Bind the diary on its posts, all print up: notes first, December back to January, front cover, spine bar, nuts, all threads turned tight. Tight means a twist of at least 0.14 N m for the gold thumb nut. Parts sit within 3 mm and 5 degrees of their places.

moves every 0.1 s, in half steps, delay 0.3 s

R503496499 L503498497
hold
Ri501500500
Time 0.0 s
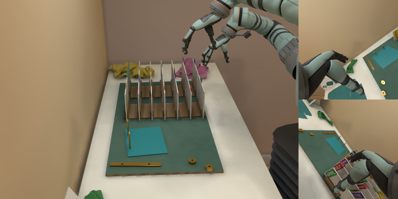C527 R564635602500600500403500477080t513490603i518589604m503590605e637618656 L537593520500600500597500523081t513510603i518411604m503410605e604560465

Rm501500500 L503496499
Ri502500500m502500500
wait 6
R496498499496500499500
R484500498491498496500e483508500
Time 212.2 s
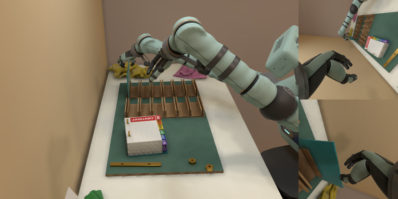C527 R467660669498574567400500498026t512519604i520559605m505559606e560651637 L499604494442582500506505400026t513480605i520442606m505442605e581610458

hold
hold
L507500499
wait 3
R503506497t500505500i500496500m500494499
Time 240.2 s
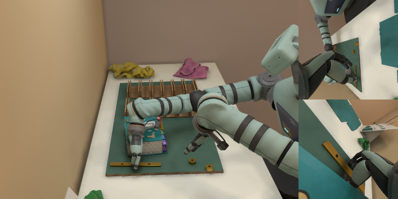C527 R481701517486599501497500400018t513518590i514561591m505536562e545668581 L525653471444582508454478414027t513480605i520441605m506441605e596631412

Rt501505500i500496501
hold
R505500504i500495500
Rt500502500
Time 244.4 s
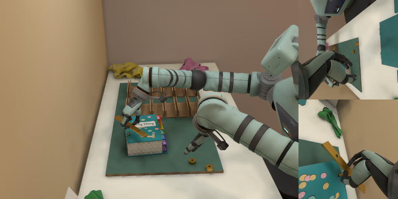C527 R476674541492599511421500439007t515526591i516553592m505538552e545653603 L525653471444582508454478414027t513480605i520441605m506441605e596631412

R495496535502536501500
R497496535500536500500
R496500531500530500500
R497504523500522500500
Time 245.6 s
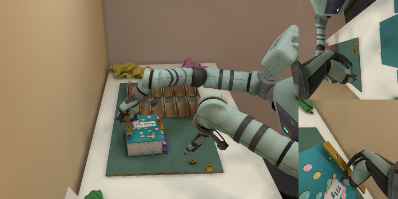C527 R473677555499599514401501487007t515526591i516553592m505538552e546652607 L525653471444582508454478414027t513480605i520441605m506441605e596631412

R501496498
hold
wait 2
R504506500499502504500
R505514498496502505500
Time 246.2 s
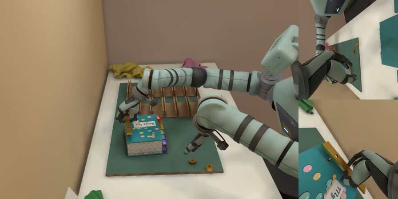C527 R473677555499599514401501487007t515526591i516553592m505538552e546652606 L525653471444582508454478414027t513480605i520441605m506441605e596631412

R504514500
R504512501
R502510501
R502508501
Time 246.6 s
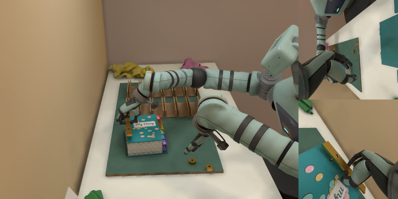C527 R473680555497599512401498488007t515526591i516553592m505538552e546653607 L525653471444582508454478414027t513480605i520441605m506441605e596631412

R504508501
R504508501
R502506501
R502504501
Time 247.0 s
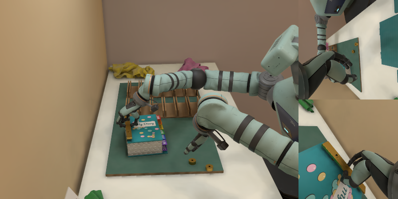C527 R473682554497599512401498487007t515526591i516553592m505538552e546655608 L525653471444582508454478414027t513480605i520441605m506441605e596631412

R504502501
hold
hold
R502496501t502515493i502486492
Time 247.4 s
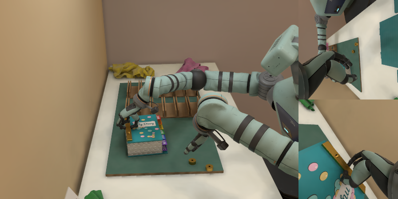C527 R473685555497599512401499488007t515526591i516553592m505538552e546656608 L525653471444582508454478414027t513480605i520441605m506441605e596631412

Rt500505498i500495498
Rt499499500i499500500
Rt499499500i498502500
Rt500498500i499502500
R504494501t500497501i500503500
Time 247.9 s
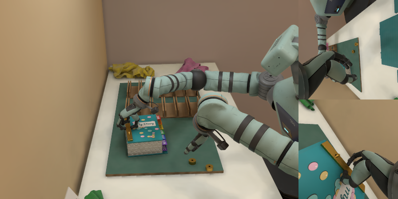C527 R473685555497599512401498488007t516525591i518553592m505538552e546656608 L525653471444582508454478414027t513480605i520441605m506441605e596631412

R504484501t499494501i499506500m500500502
R507472499t498491499i498509499m500499505
R525464486500498500500t499493499m500498506
R550462473498496499500m500499506
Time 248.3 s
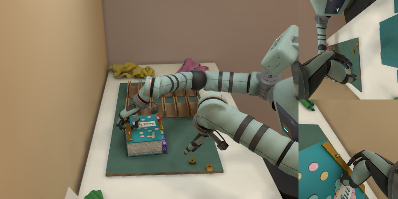C527 R473684555497599512401499487012t515522591i516556592m505538552e546655608 L525653471444582508454478414027t513480605i520441605m506441605e596631412

R573472458496494499500m500500505
R588486447496492499500
R594492443496490499500
R597494442497490497500m500500501
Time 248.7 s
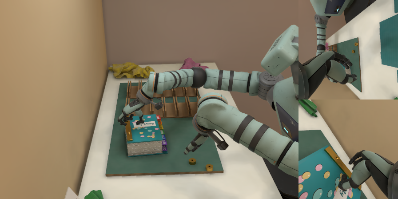C527 R478678551497599512401498486022t514515591i514564591m505536558e546653608 L525653471444583508454478414027t513480605i520441605m506441605e596631412

R597494442495490496500
R597494442495490496500
R596494444497490497500
R597494442497490497500
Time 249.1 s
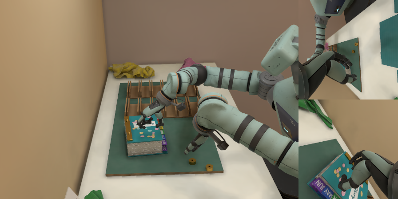C527 R498676539496600509402498479023t514514591i514564591m505536562e547650609 L525653471444583508454478414027t513480605i520441605m506441605e596631412

R597496442495490496500
R594498443495492496500
R586508448495492496500
R576520455496490499500
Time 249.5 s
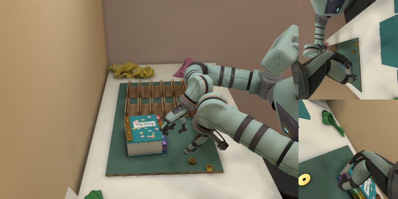C527 R519676527497600506404499472023t514514591i514564591m505536562e546645604 L525653471444583508454478414027t513480605i520441605m506441605e596631412

R559534466496492499500
R545544475497492497500
R533550483497494497500
R527550487496494499500
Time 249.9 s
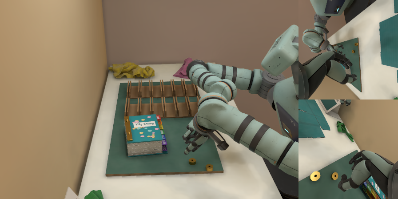C527 R537678515498600503406499466023t514514591i514564591m505536562e545641595 L525653471444582508454478414027t513480605i520441605m506441605e596631412

R521542491
R515530495498496499500
R510514497e498528499
hold
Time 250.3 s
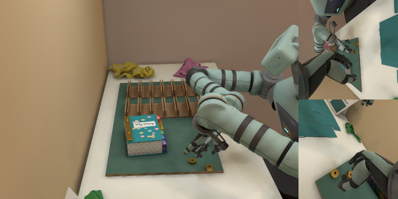C527 R545689510500600501408500461023t514514591i514564591m505536562e544647590 L525653471444582508454478414027t513480605i520441605m506441605e596631412

R501498503
hold
hold
hold
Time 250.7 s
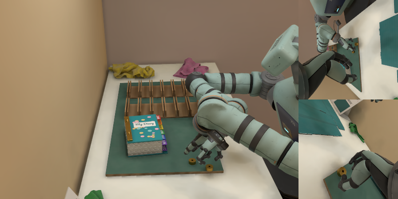C527 R547694509500600500408500460023t514514591i514564591m505536562e544652589 L525653471444582508454478414027t513480605i520441605m506441605e596631412

hold
R501496503
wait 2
R501508503
R501518503
R501522503
R501520503
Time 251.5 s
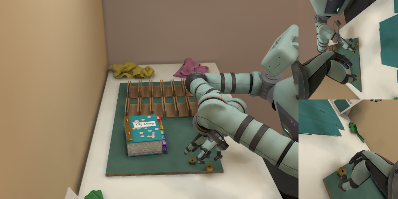C527 R546695509500600500408500460023t514514591i514564591m505536562e544652589 L525653471444582508454478414027t513480605i520441605m506441605e596631412

R502516501
R504512501
hold
R501500503
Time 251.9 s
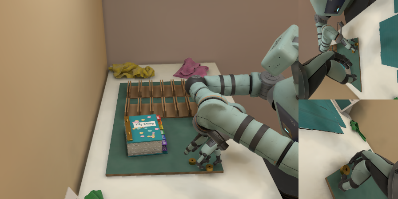C527 R546699509500600501408500460023t514514591i514564591m505536562e543655590 L525653471444582508454478414027t513480605i520441605m506441605e596631412

hold
hold
Rt500503500i500497500
Rt500505500i500495500
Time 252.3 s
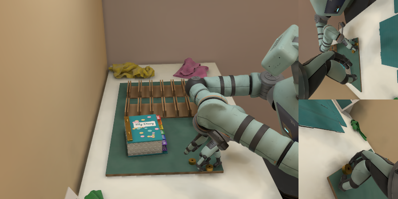C527 R546701509500600500408500460023t514514591i514564591m505536562e543657590 L525653471444582508454478414027t513480605i520441605m506441605e596631412

hold
Ri500495500
Ri500495501
Rt500502500
Rt500503500i500499500
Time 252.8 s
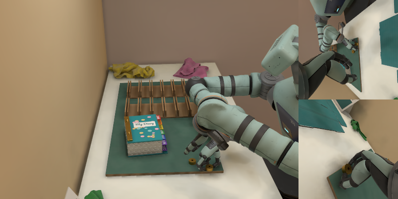C527 R546701509500600500408500460017t514518591i514560591m505536562e543657590 L525653471444582508454478414027t513480605i520441605m506441605e596631412

Rt500501499i500498498
Rt500504498i501495497m500500498
Rt501506497i502492496m500500497
Rt501506498i501493498
Rt501507498i501492498m500500497
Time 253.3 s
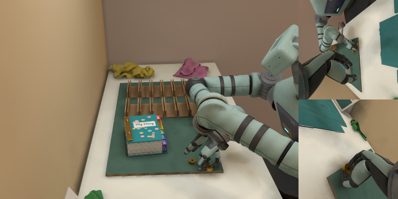C527 R546701509500600500408500460014t514520591i514557592m505536562e543657590 L525653471444582508454478414027t513480605i520441605m506441605e596631412

Rt500504499i500494499
Rt500502499i501496499m500500497
hold
Rm500500498
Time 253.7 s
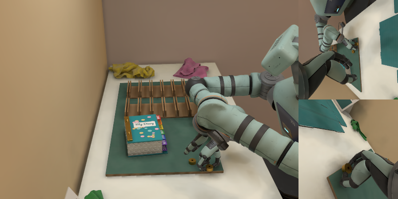C527 R546701509500600500408500460012t514521590i514556591m505536558e543657590 L525653471444582508454478414027t513480605i520441605m506441605e596631412

R504494501m500501498
R504486501
R502474501
R502456501
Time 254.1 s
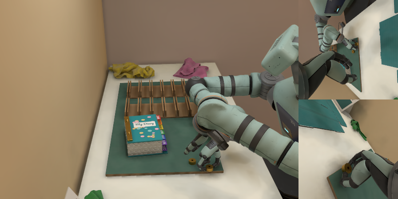C527 R546701509500600500408500460012t514521591i515556592m505536556e543657590 L525653471444582508454478414027t513480605i520441605m506441605e596631412

R501438503
R501420503
R499412504e506448507
R483418510e507462516
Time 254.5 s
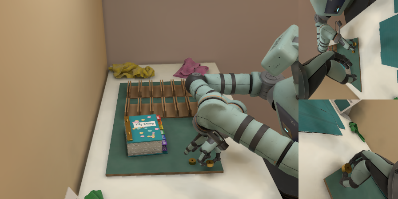C527 R546694509500600500408500460012t514521591i515556592m505537554e544653589 L525653471444582508454478414027t513480605i520441605m506441605e596631412

R463432522e505484526
R439458534
R419484541
R411496544i501495498
